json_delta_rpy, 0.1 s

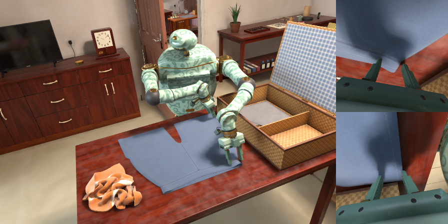R 314 122 802, -12 32 -94, -94 -34 0, 48. L 744 156 802, 35 14 -93, -35 94 1, 52. Base. Camera 1577 -104 1596, -86 -3 -51, 3 99 -10

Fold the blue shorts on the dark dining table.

{"right": {"position": {"x": -0.2, "y": 0.2, "z": -1.3}}, "left": {"position": {"x": -0.2, "y": -0.8, "z": -1.0}}}
